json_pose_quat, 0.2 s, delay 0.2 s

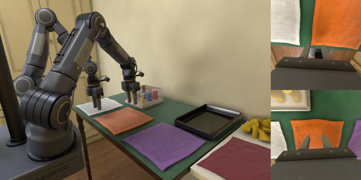R 524 3 90, 5 1 -100, 8 -100 -1, 40. L 350 107 80, 0 0 -100, 0 -100 0, 41. Base. Camera -9 -745 412, 58 77 -27, 79 -61 -7
{"right": {"position": [0.524, 0.003, 0.090], "rotation": [0.005, -0.999, -0.042, -0.027], "gripper": 0.040}, "left": {"position": [0.350, 0.107, 0.080], "rotation": [0.001, 1.000, 0.001, 0.001], "gripper": 0.041}, "base": [0.000, 0.000, 0.000]}

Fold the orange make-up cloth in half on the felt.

{"right": {"position": [0.542, 0.057, 0.074], "rotation": [0.000, -1.000, -0.003, 0.001]}, "left": {"position": [0.350, 0.105, 0.064], "rotation": [0.001, 1.000, 0.001, 0.002]}}
